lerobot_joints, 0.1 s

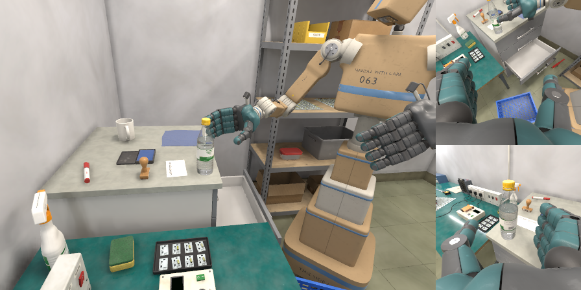R joints 9 29 98 -3 -34 123, 689 -442 1037, 95 -20 -23, -20 -98 -1, 136, tips 0 -84 181, 43 78 184, 14 78 184, -14 78 184, -43 78 184. L joints 38 13 91 63 -94 35, 606 26 1105, 19 -78 -59, -98 -13 -14, 156, tips 0 97 180, 43 -93 183, 14 -93 183, -14 -93 183, -43 -93 183. Torso joints 598. Camera 1381 16 1362, -75 -52 -42, -59 81 4
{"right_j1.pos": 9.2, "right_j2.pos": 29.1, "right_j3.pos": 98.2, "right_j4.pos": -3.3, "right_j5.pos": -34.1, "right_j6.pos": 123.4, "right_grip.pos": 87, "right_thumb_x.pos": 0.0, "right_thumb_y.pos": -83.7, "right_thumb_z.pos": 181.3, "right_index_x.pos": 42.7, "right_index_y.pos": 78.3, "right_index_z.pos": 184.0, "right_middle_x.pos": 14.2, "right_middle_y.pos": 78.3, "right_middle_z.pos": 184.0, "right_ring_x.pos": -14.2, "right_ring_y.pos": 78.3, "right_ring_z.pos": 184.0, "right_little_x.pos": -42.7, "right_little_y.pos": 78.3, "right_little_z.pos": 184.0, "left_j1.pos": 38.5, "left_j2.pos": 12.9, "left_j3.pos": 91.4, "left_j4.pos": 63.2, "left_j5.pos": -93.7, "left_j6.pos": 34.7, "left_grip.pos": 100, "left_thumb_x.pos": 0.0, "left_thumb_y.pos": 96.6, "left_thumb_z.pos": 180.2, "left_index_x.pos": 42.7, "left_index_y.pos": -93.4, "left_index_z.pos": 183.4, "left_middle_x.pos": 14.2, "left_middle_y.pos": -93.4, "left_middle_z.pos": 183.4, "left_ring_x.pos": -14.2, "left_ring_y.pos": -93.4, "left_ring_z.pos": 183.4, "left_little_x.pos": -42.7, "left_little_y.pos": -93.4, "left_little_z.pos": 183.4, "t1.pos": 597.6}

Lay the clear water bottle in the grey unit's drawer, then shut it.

{"right_j1.pos": 11.4, "right_j2.pos": 27.9, "right_j3.pos": 92.5, "right_j4.pos": -4.0, "right_j5.pos": -30.4, "right_j6.pos": 123.0, "right_grip.pos": 76, "right_thumb_x.pos": 0.0, "right_thumb_y.pos": -73.7, "right_thumb_z.pos": 180.3, "right_index_x.pos": 42.7, "right_index_y.pos": 68.3, "right_index_z.pos": 183.0, "right_middle_x.pos": 14.2, "right_middle_y.pos": 68.3, "right_middle_z.pos": 183.0, "right_ring_x.pos": -14.2, "right_ring_y.pos": 68.3, "right_ring_z.pos": 183.0, "right_little_x.pos": -42.7, "right_little_y.pos": 68.3, "right_little_z.pos": 183.0, "left_j1.pos": 38.5, "left_j2.pos": 12.9, "left_j3.pos": 91.4, "left_j4.pos": 63.2, "left_j5.pos": -93.7, "left_j6.pos": 34.7, "left_grip.pos": 100, "left_thumb_x.pos": 0.0, "left_thumb_y.pos": 96.6, "left_thumb_z.pos": 180.2, "left_index_x.pos": 42.7, "left_index_y.pos": -93.4, "left_index_z.pos": 183.4, "left_middle_x.pos": 14.2, "left_middle_y.pos": -93.4, "left_middle_z.pos": 183.4, "left_ring_x.pos": -14.2, "left_ring_y.pos": -93.4, "left_ring_z.pos": 183.4, "left_little_x.pos": -42.7, "left_little_y.pos": -93.4, "left_little_z.pos": 183.4, "t1.pos": 597.6}
